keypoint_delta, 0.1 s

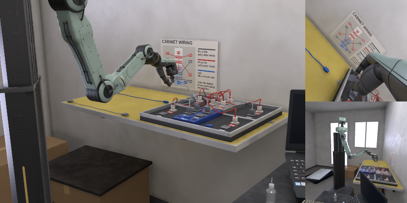R 89 384 1958, 36 92 14, 53 -33 78, 9, tips 19 36 148, 22 74 150, 9 54 76, -13 52 68. Base. Camera 531, -1 24 97, 100 2 0

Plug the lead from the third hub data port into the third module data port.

R486501474524488513508494501t503517495i502483495m500499500r500500500 B500500500
